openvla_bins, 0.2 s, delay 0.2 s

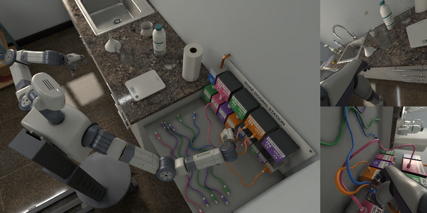R 417 173 1344, 74 5 67, -48 -67 58, 17, tips 15 25 124, 15 70 125, 7 44 70, -10 40 66, -21 39 59. L -481 -224 1425, 4 50 87, -46 78 -42, 96, tips 15 12 123, 21 -106 124, 4 -106 125, -13 -107 122, -28 -104 102. Base. Camera 1375, -4 -50 -87

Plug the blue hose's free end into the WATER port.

110 125 110 130 124 133 42 128 128 128 128 128 128 128 128 129 128 128 128 128 128 128 128 128 128 128 128 128 255 128 128 128 128 128 128 128 128 128 128 128 128 128 128 128 128 128 128
